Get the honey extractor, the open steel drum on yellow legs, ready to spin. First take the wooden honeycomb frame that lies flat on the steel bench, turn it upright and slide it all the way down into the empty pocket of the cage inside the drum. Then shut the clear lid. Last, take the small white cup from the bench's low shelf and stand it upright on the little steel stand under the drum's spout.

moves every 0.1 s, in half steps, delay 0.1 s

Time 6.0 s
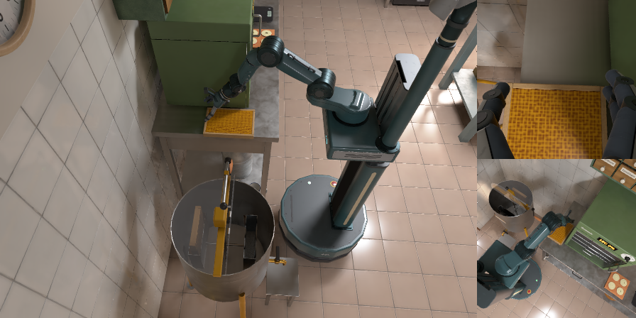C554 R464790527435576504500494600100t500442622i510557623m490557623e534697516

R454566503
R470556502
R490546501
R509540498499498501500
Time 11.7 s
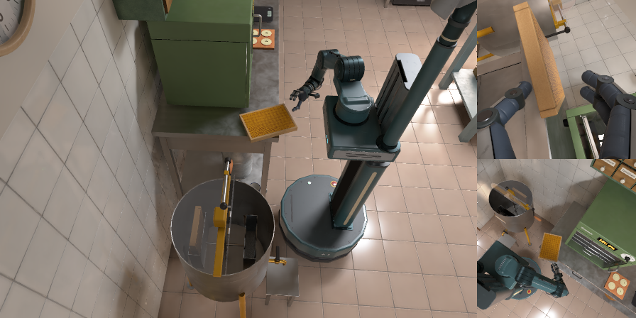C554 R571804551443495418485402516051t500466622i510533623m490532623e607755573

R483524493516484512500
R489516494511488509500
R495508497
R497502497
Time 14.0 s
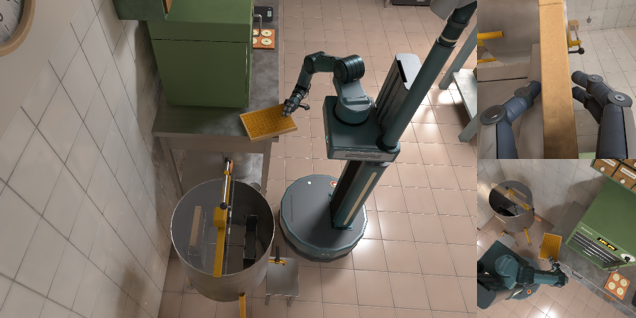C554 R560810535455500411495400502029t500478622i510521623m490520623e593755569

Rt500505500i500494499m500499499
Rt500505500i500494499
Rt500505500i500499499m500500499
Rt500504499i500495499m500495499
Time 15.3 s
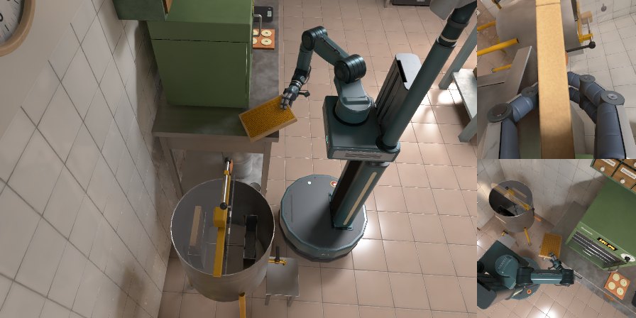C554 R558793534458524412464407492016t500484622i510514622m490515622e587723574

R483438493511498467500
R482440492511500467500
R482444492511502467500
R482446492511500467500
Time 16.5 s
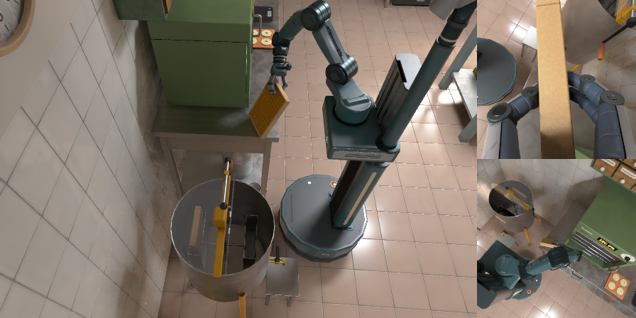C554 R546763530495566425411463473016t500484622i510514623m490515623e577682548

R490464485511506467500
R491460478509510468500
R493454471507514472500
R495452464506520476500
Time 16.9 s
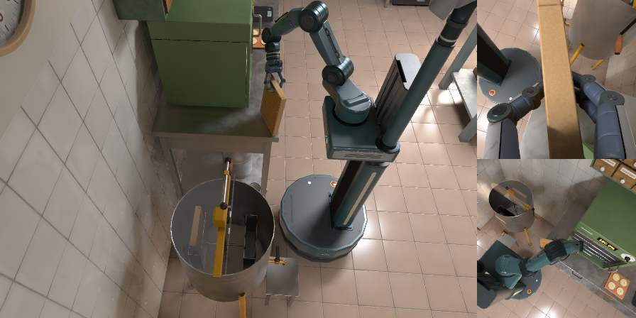C554 R543755527511571431403492476015t500486621i510515623m490516623e574677539

R498456467504518483500
R500468476504514489500
R502482487500508494500i500476488
hold
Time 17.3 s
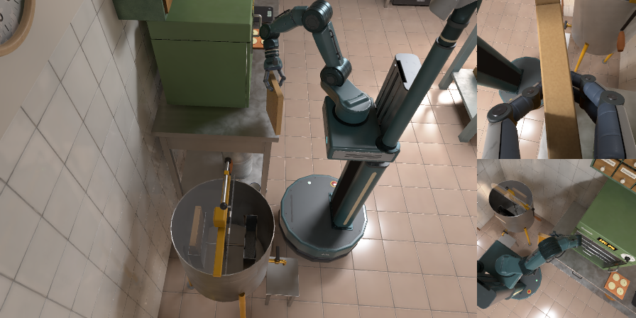C554 R542748521511572432401503487016t500486621i510515623m490516623e576674535

hold
hold
hold
hold
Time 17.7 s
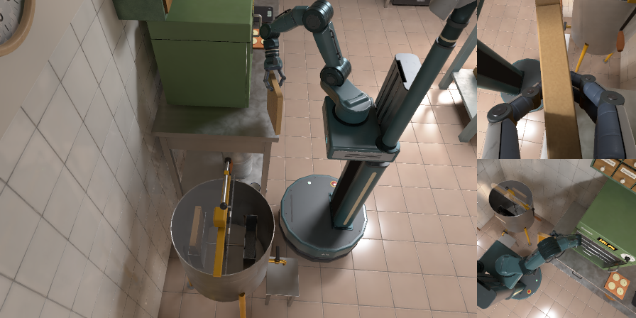C554 R542747521511572431401504488015t500486621i510515623m490516623e576674534

hold
R504496499
hold
hold
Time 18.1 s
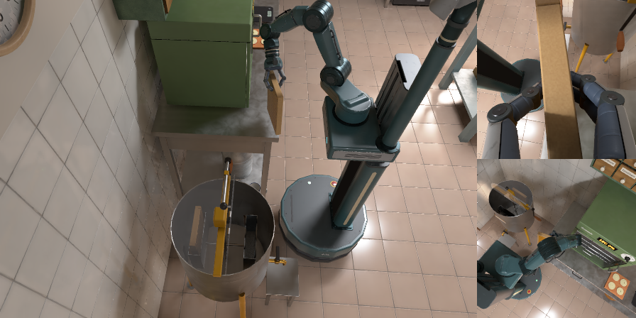C554 R542747521511572431401504488016t500486621i510515623m490516623e576674534

hold
R498490470500502500500
R492484440500506500500
R488478414500508500500
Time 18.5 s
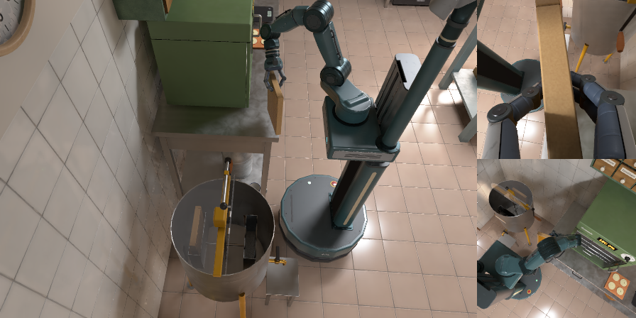C554 R542747519511572431401504489015t500486621i510515623m490516623e577673533

R485476398500508500500
R484474394500510500500
R482474395499510501500
R482472395499508501500
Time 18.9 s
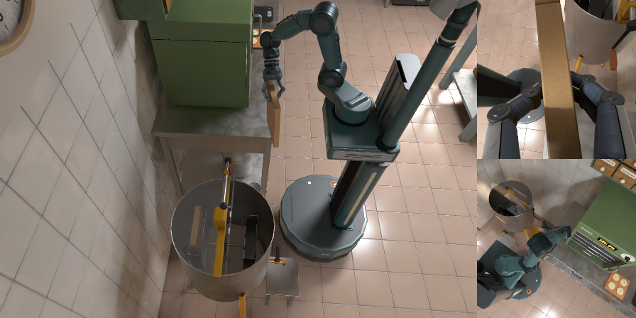C554 R538743498506572431400504495015t500486621i510515623m490516623e580669522

R481472397499508501500e511492464
R479474395499508501500
R479474395499508501500
R479474395499508501500
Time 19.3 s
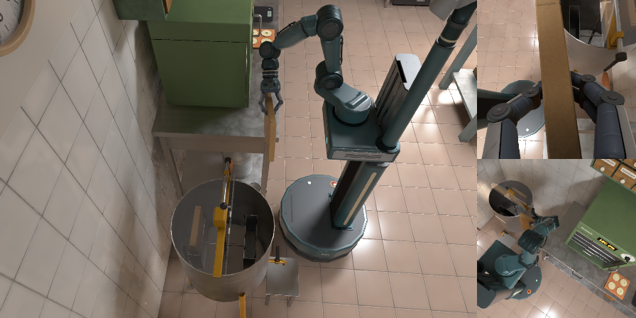C554 R534738475502572431400503501015t500486621i510515623m490516623e582667513

R479476395500508503500
R479478395500508503500
R478480394499506501500
R477482395499506501500
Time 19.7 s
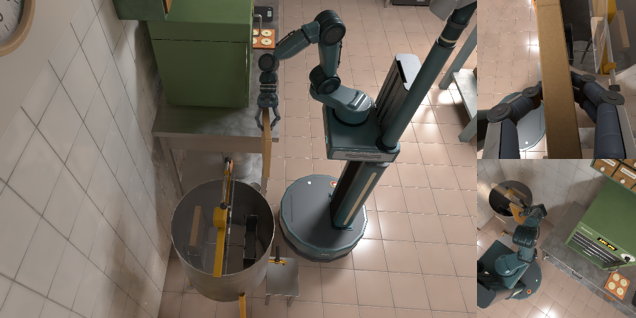C554 R529734452498572431400503506015t500486621i510515623m490516623e580666505

R478486397499506501500
R479490395500506503500t500526486m500477490
R479492395500506503500
R479496395
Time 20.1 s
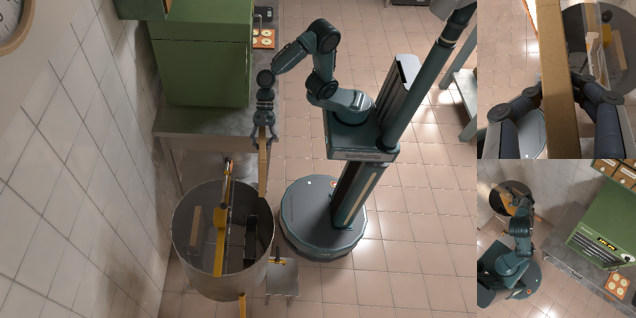C554 R524732429495572431401502510015t500486621i510515623m490516623e573667494

R479502395497504503500
R481506397
R481512400500504503500
R482524404
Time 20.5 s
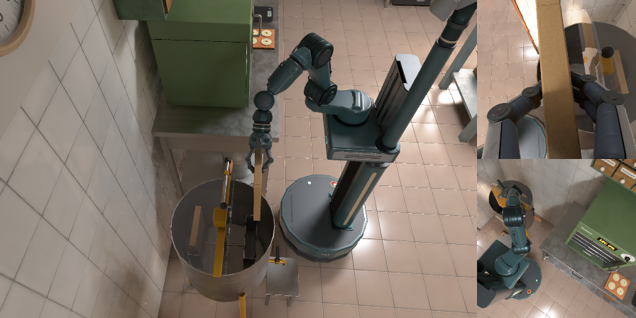C554 R519734405493572431401502512015t500485621i510515623m490516623e565670478

R485538414498502504500
R491558444
R494576476
R497584497
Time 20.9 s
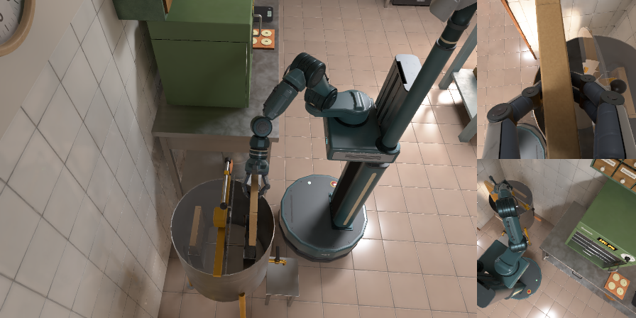C554 R516743387491572431401501513016t500485621i510515623m490516623e558676463

R500584506
R501570507
R501552504
R501526504
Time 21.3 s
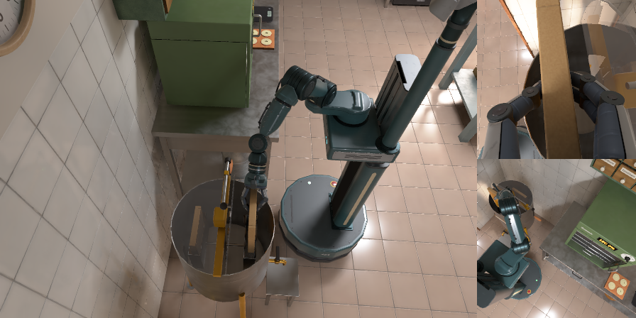C554 R516761386491572431401501514016t500485621i510515623m490516623e553686460

hold
hold
hold
hold
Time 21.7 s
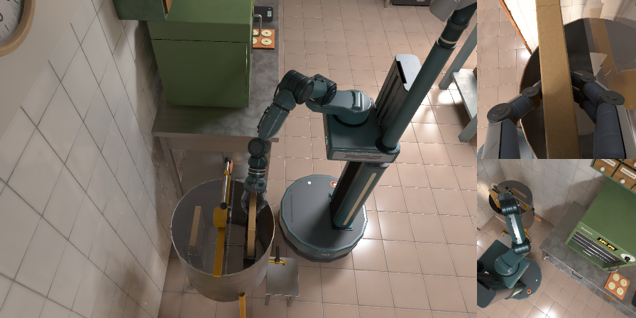C554 R516765386491572431401500514016t500485621i510515623m490516623e552688459

hold
R504494507500500500500
R502494509
hold
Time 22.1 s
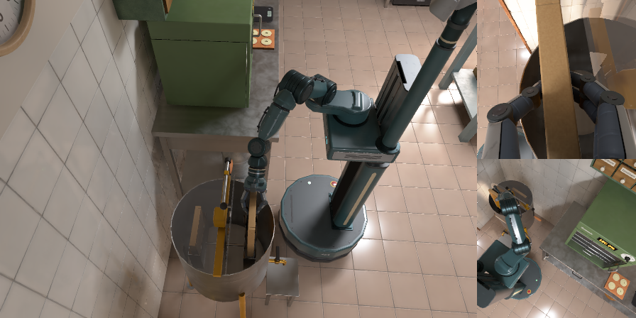C554 R516765386491572431401500514016t500485621i510515623m490516623e552688459

hold
hold
R504508504
R505520509499500501500
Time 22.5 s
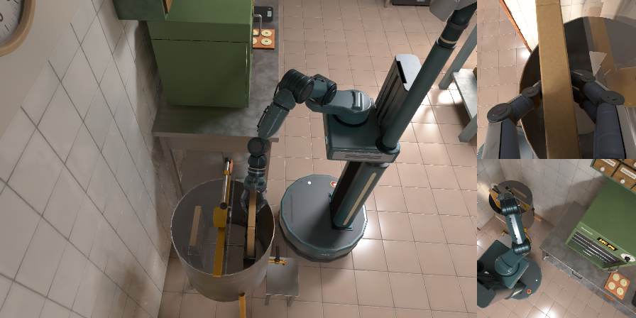C554 R515765387491572431401500514016t500485621i510515623m490516623e551688459

R504528510
R504530507499500501500
R504534504
R503536503
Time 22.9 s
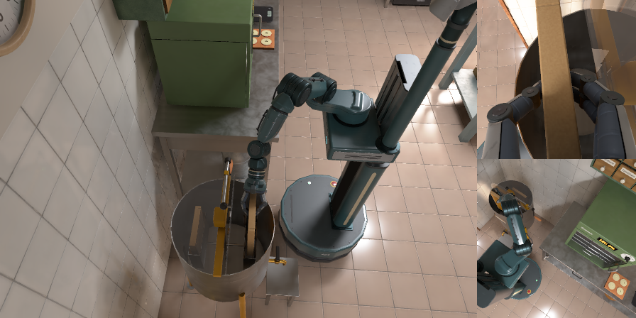C554 R516772388490571431401500514016t500485621i510515623m490516623e550693460

R503538503
R503542503
R504556504
R504570504
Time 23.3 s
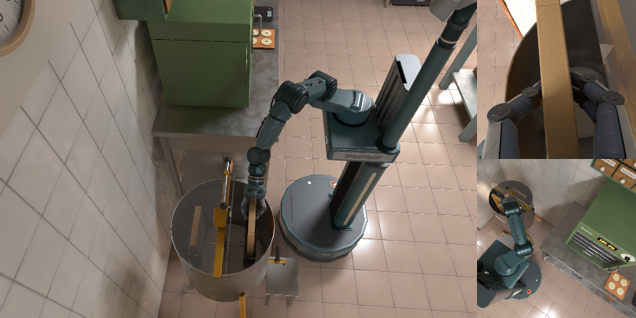C554 R516781387490571430401500514016t500485621i510515623m490516623e549700458

R504574504
R503574503
R503564503
R504552504
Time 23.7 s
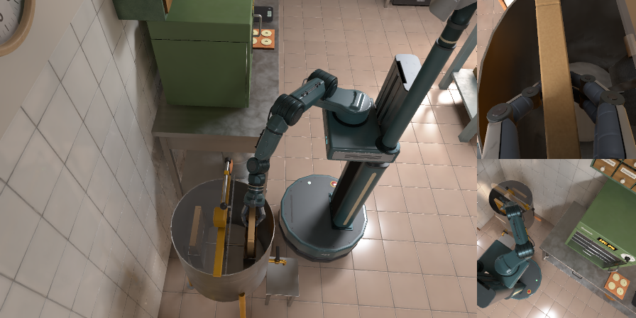C554 R516798387490571430401500514016t500485621i510515623m490516623e547715457

R504534504
R503522503
R503516503
R503516503
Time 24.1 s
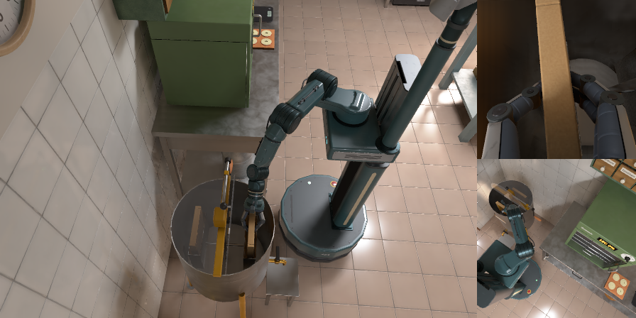C554 R516808387490571430401500514016t500485621i510515623m490516623e546724456

R503516503
R503516503
hold
hold
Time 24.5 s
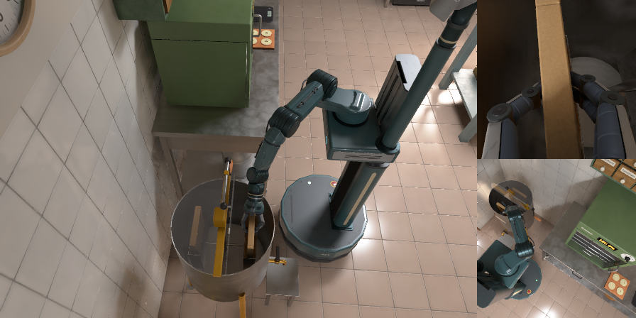C554 R516812387490571430401500514016t500485621i510515623m490516623e546728456

R504496504
hold
R503498503t500520491i500481492m500482493
Rt500507498i500493498m500494498
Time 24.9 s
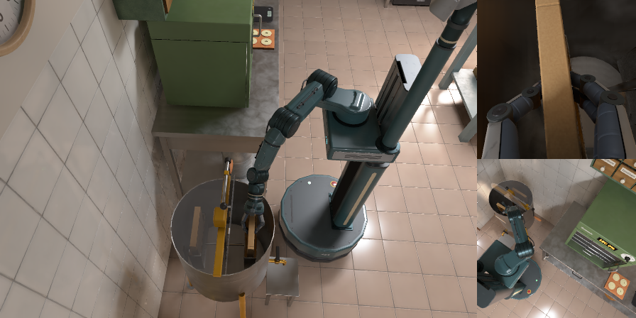C554 R516813387490571430401500514016t500485621i510515623m490516623e546728456

Rt500499500i500501500m500501500
Rt500498500i500502500m500502500
Rt500497500i500503500m500503500
Rt500497500i500504500m500504500
Rt500493500i500507500m500506500
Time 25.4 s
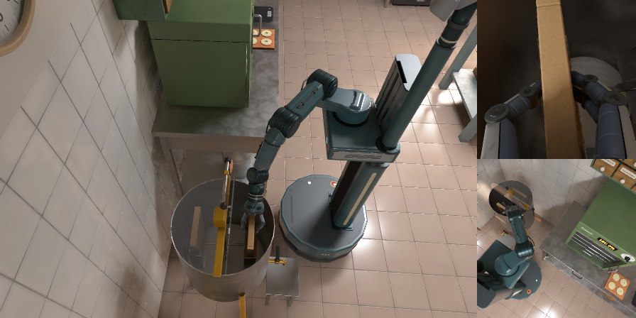C554 R516813387490571430401500514022t500482622i510518624m490519624e546728456

Rt500495500i500505499
Rt500496500
hold
R503494503t500496500i500504500m500503499
R502472509t500490500i500510500m500509499
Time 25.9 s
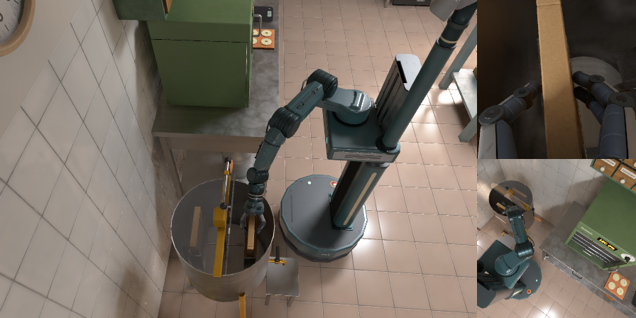C554 R516813388490571430401500514033t500476622i510523623m490524624e546728456

R502446514
R503422524m500506500
R502408533i500503500
R502404538
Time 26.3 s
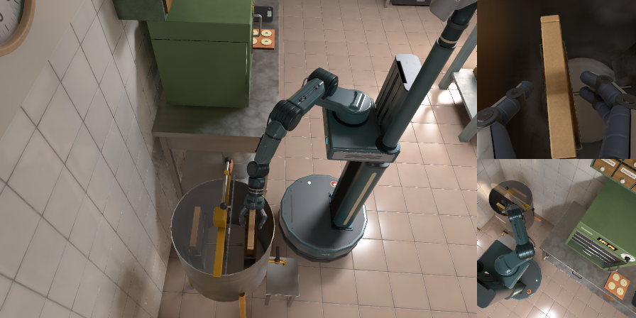C554 R516803390490571430401500514050t500467622i510532623m490532623e547719459

R500404543
R500404545500500500500
R501404547500502500500
R501404547
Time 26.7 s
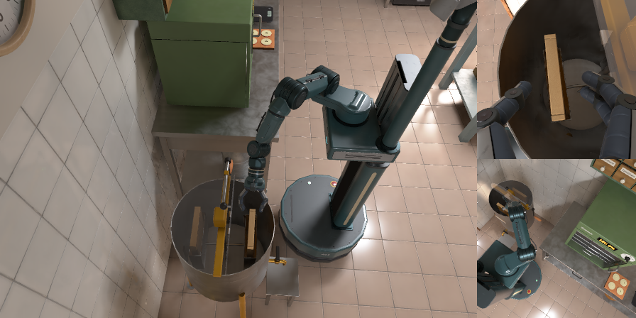C554 R516782399489571430401499514052t500466622i510533623m490532623e550700467

R499406547499502499500
R487408546
R472414546
R447434539500502500500
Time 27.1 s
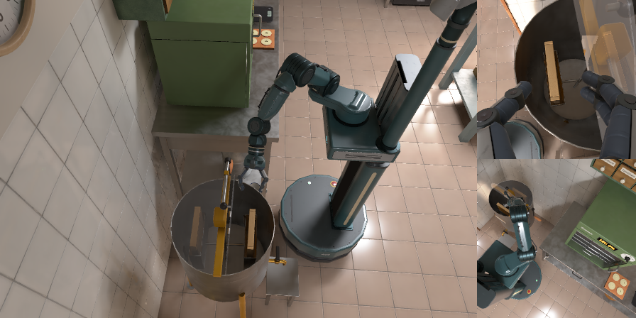C554 R514762409489571430401500516052t500466622i510533623m490532623e554684477

R423456531500504500500
R406474524500504500500
R404488518500504500500
R414508509
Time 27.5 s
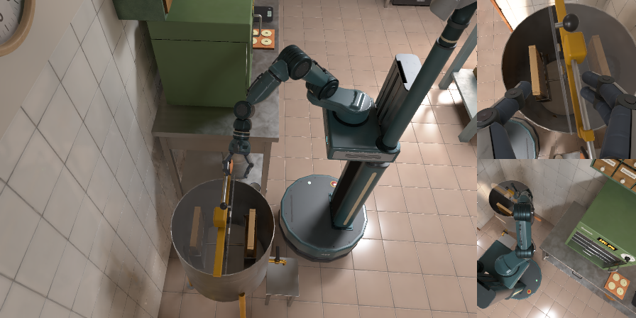C554 R499751416488571430402500518052t500466622i510533623m490532623e549682480

R431526497
R461546483499502501500
R495558473
R527546473500500503500
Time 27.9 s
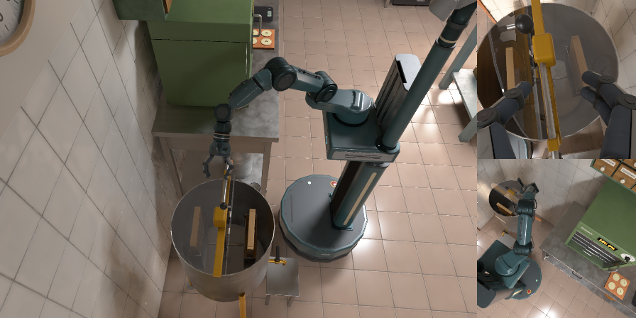C554 R483759414487571430402501519052t500466622i510533623m490532623e538694475

R551530479501496504500
R564518488501492504500
R570516491501488504500
R567520491501486507500
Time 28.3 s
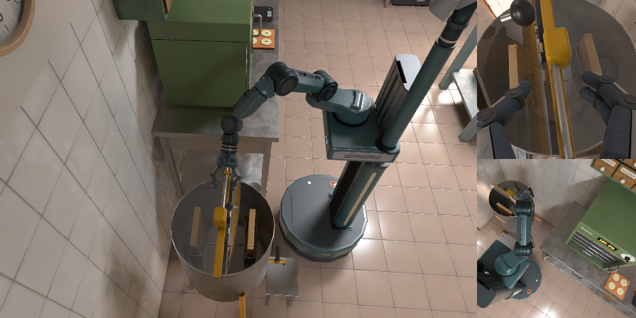C554 R492765410487571430401498516052t500466622i510533623m490532623e541693474

R564526491501484507500
R561534494501484507500
R557540495500484506500t500499501
R550548496500486506500
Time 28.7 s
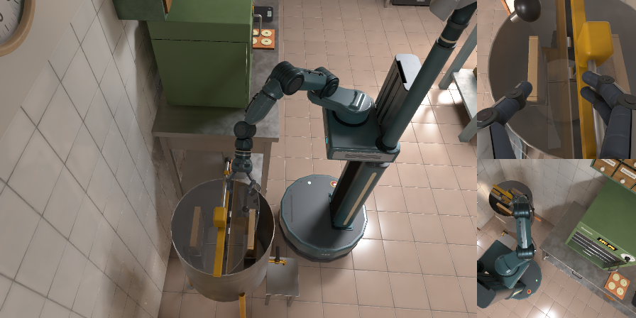C554 R506771408491571430400493505051t500467622i510533623m490532623e546693474

R544552496501486507500
R534554496501486507500
R526552496500486506500
R517542498500490503500t500499500
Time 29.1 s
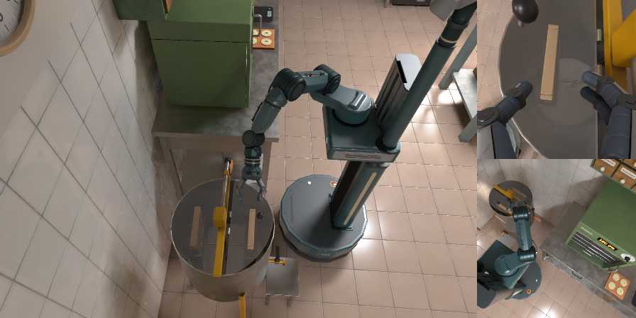C554 R515782407495571430401488495051t500467623i510533623m490532623e548700472

R511530501500494503500
R507524502500494503500
R506522500
R503514500501498501500t500499499
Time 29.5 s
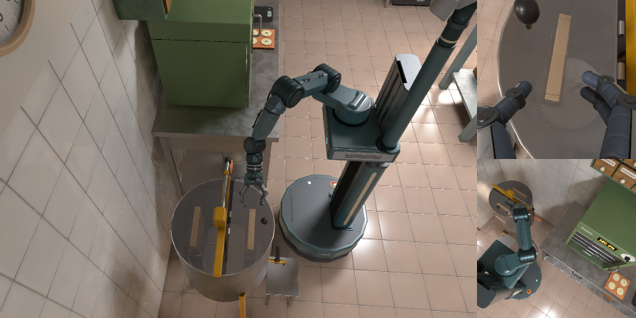C554 R517790406498571429402486488052t500466623i510533623m490532623e547706471

hold
hold
Rt500499500
R501496504t500504500i500496500m500496500
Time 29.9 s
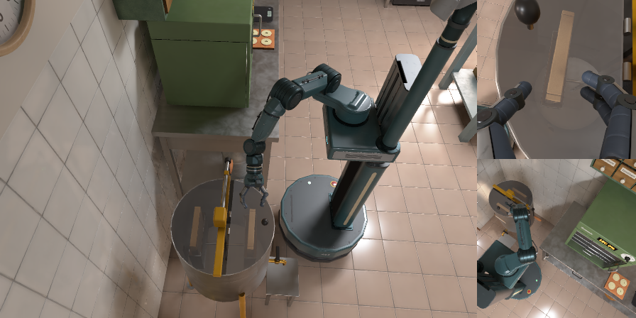C554 R518792406499571430402486487052t500466622i510533623m490532623e546707470

R502474509t500505500i500495500m500495500
R503450516499500501500m500495500
R510438539499500499500t500505500i500495500m500495500
R519440563499502496500t500504500i500495500m500495500
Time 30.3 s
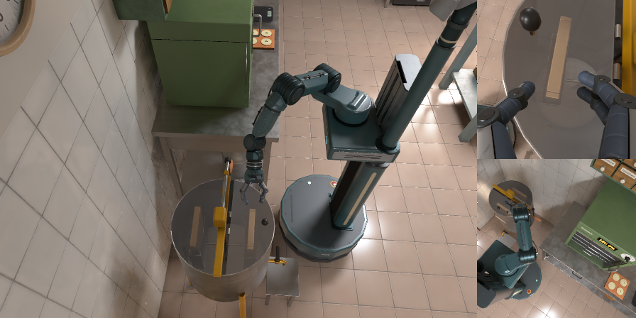C554 R518785408499571429402486487043t500470622i510529623m490528623e548703472

R526460584499502496500t500502500i500499500m500499500
R532482597500502494500t500507499i500495499m500495499
R536496601499504493500t500502500i500498500m500499500
R536500601499504493500t500505499i500495499m500495499
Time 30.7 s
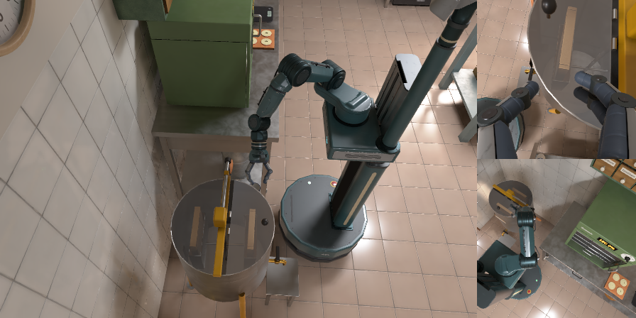C554 R523778427499570429401489490034t500476621i510524623m490524623e553693485

R539502602499504493500t500499501i500501501m500500501
R539504602499504493500i500501501
R541508600500504494500
R541510600500506494500m500501500
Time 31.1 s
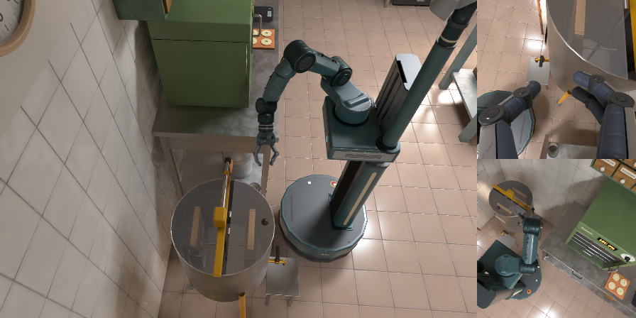C554 R531779448500570428400493494033t500476622i510524623m490523623e558690499

R544510598499508496500
R545512596499508496500
R545512596499506496500
R545514596499508496500
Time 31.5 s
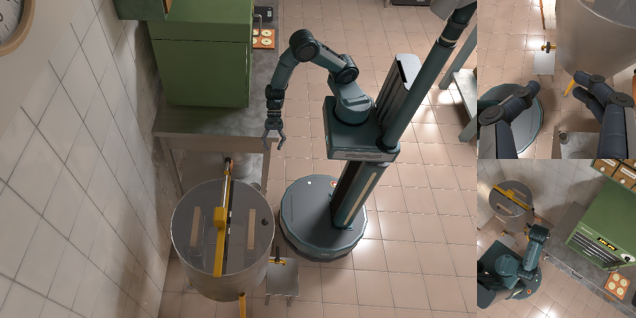C554 R541781470498569428400496500034t500475622i510524624m490524623e563689512

R547514595499510496500
R550514592500510497500
R550514592500510497500
R552512592500510497500
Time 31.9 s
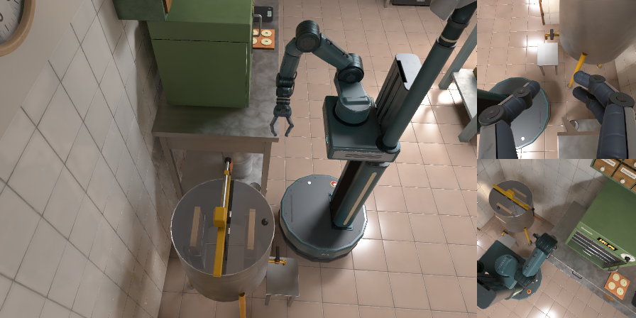C554 R551784490494568427400499507034t500475622i510524624m490524623e568690527

R554510591499512499500
R553510590499512499500
R552508585499512499500
R551506578499512499500e547504568
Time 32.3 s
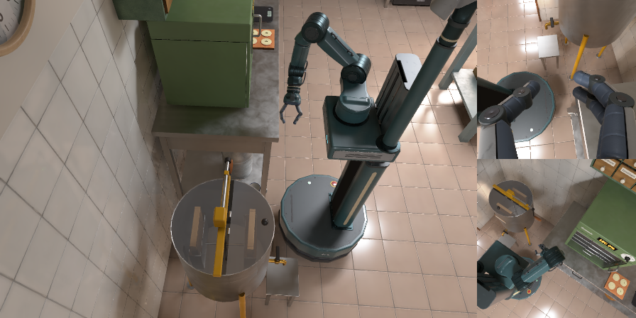C554 R562787511488567427401500517034t500475622i510524624m490524623e578692544

R540502561500510500500e539504553
R526502541500506500500e526502536
R513502521
R503500503501502499500
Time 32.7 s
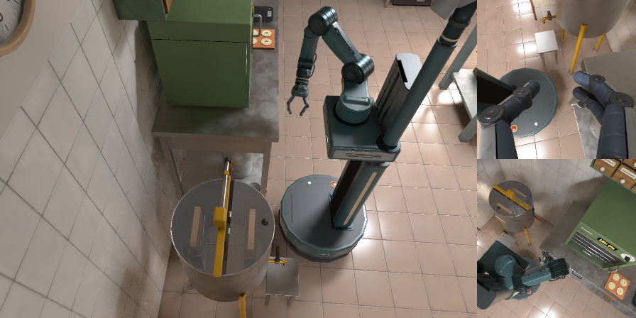C554 R570787523482567427403500523034t500475622i510524624m490524623e587693556

hold
hold
hold
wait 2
R498502494
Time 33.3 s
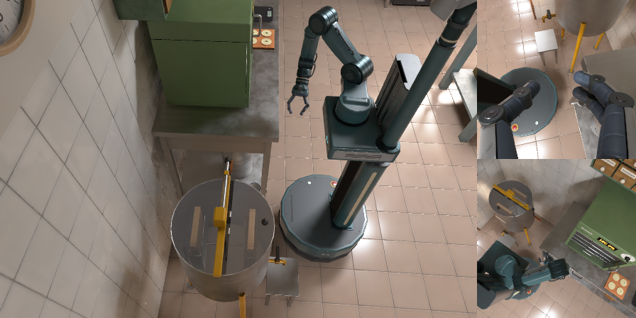C554 R570787523482567428403500524034t500475622i510524624m490524623e587693556

hold
hold
hold
R499502499
R499506499
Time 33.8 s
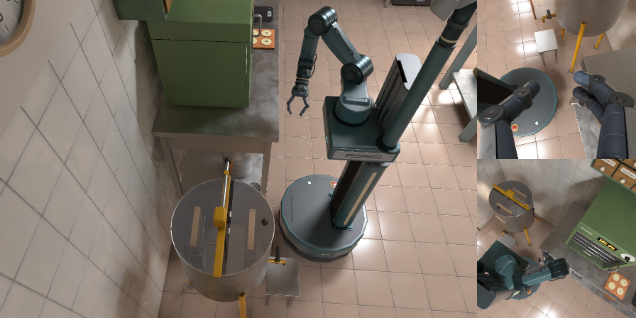C554 R570788522482567428403500524034t500475622i510524624m490524623e587693556

R500514497e500516500
R500524497e503526497
R500534497e503536497
R499540499e501542499
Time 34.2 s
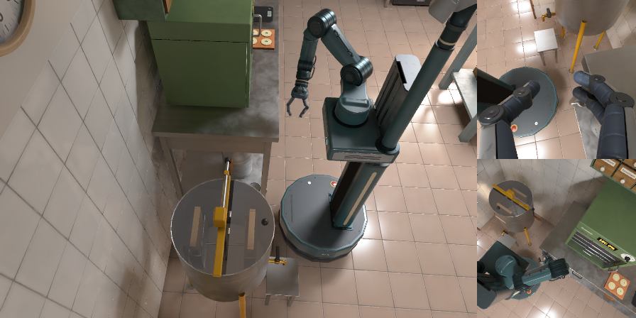C554 R569791522482567428403500524034t500475622i510524624m490524623e587696556

R499546499e499548501
R500554497e496554504
R499552499e496552504
R499540499e500540500
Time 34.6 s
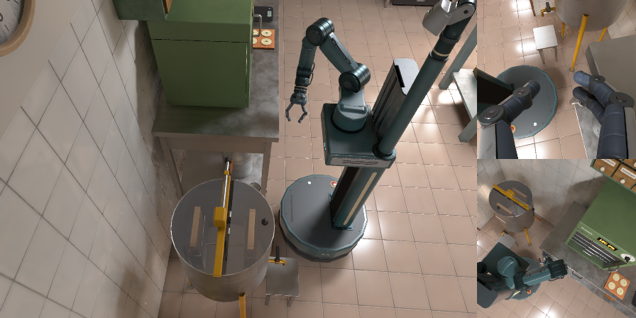C554 R569801522482567428403500524034t500475622i510524624m490524623e586707557

R501534499e500534500
R501540499e499542501
R500544497e500546500
R499538499e502538496
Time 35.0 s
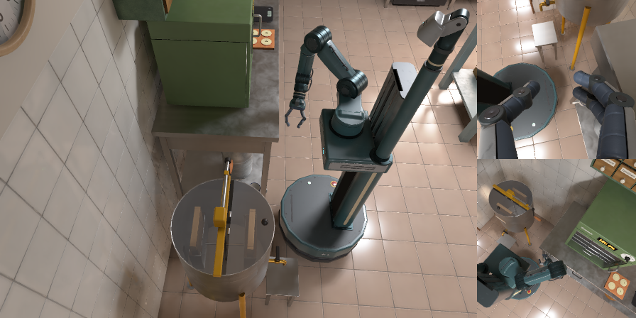C554 R569810522482567428403500524034t500475622i510524624m490524623e586716557

R500536497e500538497
R500544497e499546501
R499538499e500540500
R500534500e500534500
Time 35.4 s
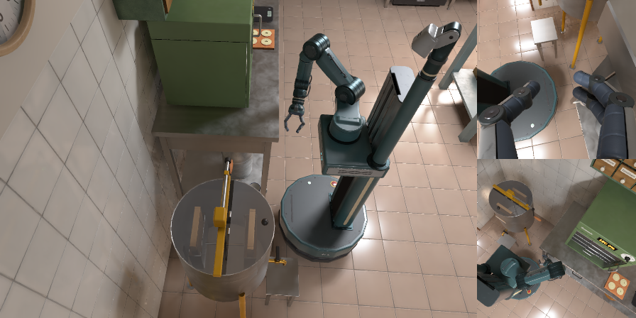C554 R569820522482567428403500524034t500475622i510524624m490524623e586725557

R501538499e500540500
R500546497e500548500
R499544499e501546499
R499538499e501540499
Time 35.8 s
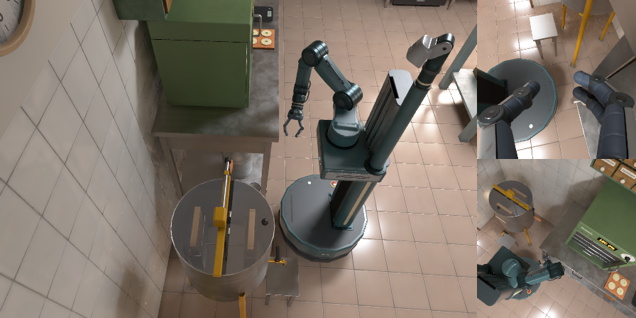C554 R569828522482567428403500524034t500475622i510524624m490524623e586734557

R500532497e499532499
R501534499e499534501
R500540500e500542500
R499546499e500548500
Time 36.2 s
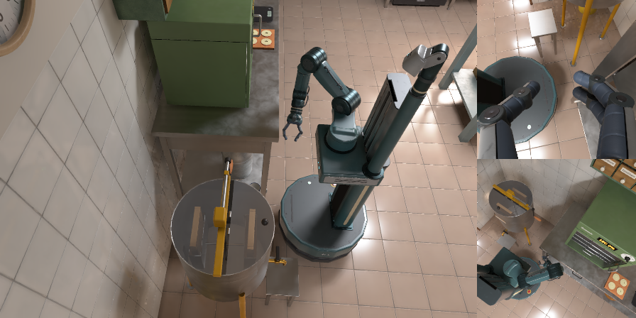C554 R569836522482567428403500524034t500475622i510524624m490524623e586742557

R500540497e499540499
R500538497e500540500
R499532499e501534499
R501524499e500526500
